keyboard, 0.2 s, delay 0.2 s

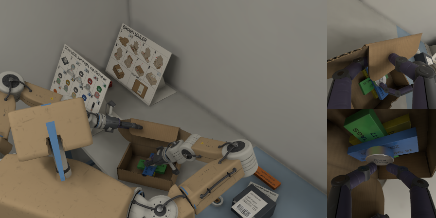R -55 1106 980, -49 72 49, -70 1 -71, 15, tips 0 -16 146, 0 16 147. L -110 990 1049, 84 47 28, 53 -60 -60, 22, tips 0 20 146, 0 -19 146. Base. Camera 1983, 0 65 76, 100 0 0

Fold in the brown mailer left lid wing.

R> x15 thumb 0 1 0 index 0 -1 0 L> r4 s2 k3 q1 l1 z27 thumb 0 18 0 index 0 -15 0
